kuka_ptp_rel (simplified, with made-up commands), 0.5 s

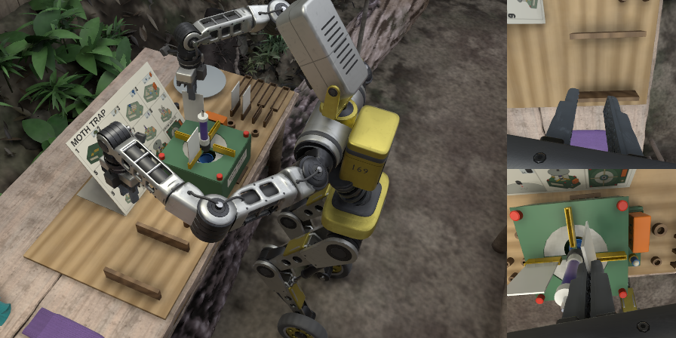R joints 120 1 -106 61 -57 92 48, 481 25 301, 0 0 -100, 15 -99 0, 2. L joints 123 63 -108 80 -78 104 -89, 456 420 283, 0 0 -100, -97 25 0, 29. Torso joints 348. Base. Camera -113 1003 1289, 24 -60 -76, -92 -40 3

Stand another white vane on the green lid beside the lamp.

R: PTP_REL {A1 -3.85, A2 -8.82, A3 -1.53, A4 -11.66, A5 -0.18, A6 0.02, A7 4.41}
R: GRIP(0.0)
L: PTP_REL {A1 0.03, A2 0.05, A3 0.01, A4 0.08, A5 -0.01, A6 0.01, A7 0.03}
